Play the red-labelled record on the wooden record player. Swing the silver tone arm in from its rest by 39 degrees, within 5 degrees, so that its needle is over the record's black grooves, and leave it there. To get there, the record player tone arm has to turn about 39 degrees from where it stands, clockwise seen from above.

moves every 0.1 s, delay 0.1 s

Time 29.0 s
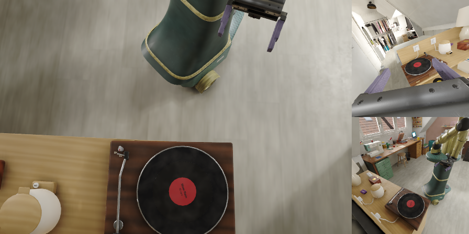C576 R540658334465513407407507536110e560572378

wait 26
R495502495503500499492
R488505490507499498483
R481509484511498497500
R476512480514498496492
R472514475516498495500
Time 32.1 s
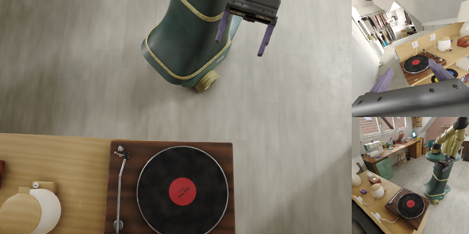C576 R534661328467525409407505536085e549567373

R468515472517497495491
R465516470517497495500
R464517470517497495492
R464517469516496496500
R464516468515496497491
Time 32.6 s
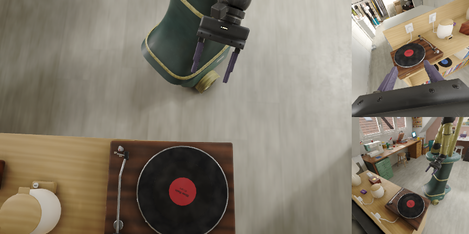C576 R516670312475554420405503532068e522559366

R464517468513496497500
R464517468511496497492
R463518468510496498500e458511484
R464518468508495499491e451515484
R465518468506495499500e448519484
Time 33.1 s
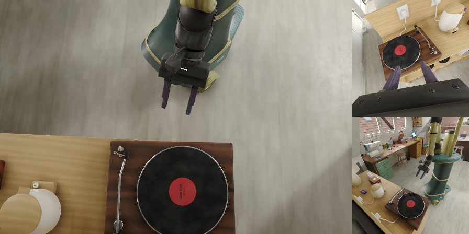C576 R496679294483571432403501525043e499563358

R465519467505495499492e448523486
R466519467504495500500e450526487
R467520467503495500500e452530488
R468522466501494500500e453534490
R468523466500494500500e456539491
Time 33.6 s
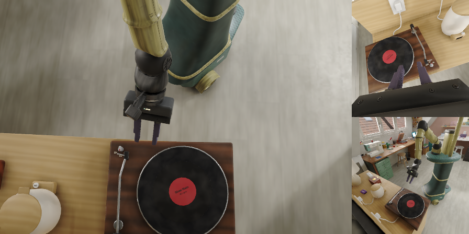C576 R477690276489577437401499516034e473578351

R470525467499494500500e458542493
R472526467498493500500e460546494
R477526471497494500500e466545496
R483524477497494500500e474541497
R490519484498495500500e481533499
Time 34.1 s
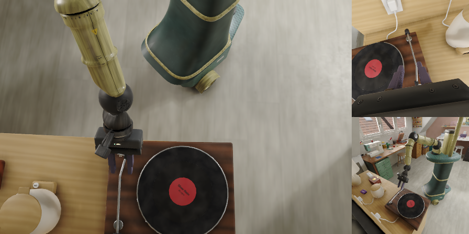C576 R461703259497575434400499504034e454601348

R495513489499497499500e487524500
R498506495499499499500e493513500
hold
hold
hold
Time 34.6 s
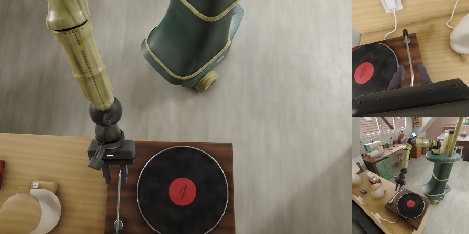C576 R459708255500574433400500501034e451608348

R501500500
hold
hold
R501499500
hold
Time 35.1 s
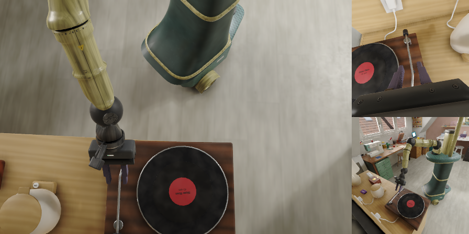C576 R459708255500574433400500501034e451608348

hold
hold
R500500500
hold
hold
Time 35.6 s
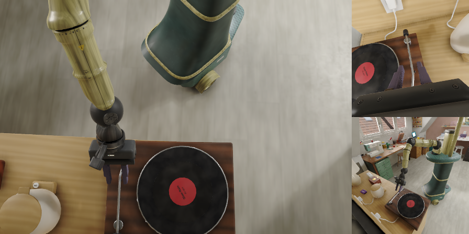C576 R459708255500574433400500501034e451608348

hold
hold
hold
hold
hold
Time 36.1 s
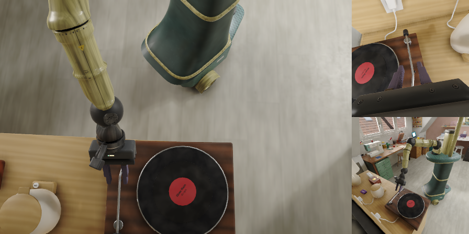C576 R459708255500574433400500501034e451608348

hold
hold
hold
hold
hold
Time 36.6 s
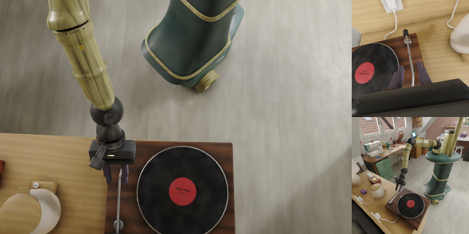C576 R459708255500574433400500501034e451608348

hold
hold
hold
hold
hold
